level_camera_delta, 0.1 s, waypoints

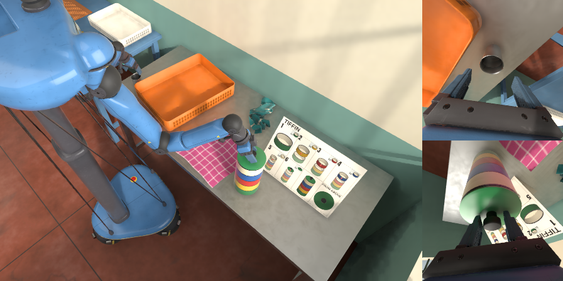R 172 1022 652, 44 90 -3, 7 0 100, 46. L -485 1171 1365, 12 94 30, -92 0 38, 87. Base. Camera 1298, 0 81 58, 100 1 0

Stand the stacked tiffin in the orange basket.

R500512500500500501500 L500501499500500501500 B500500500
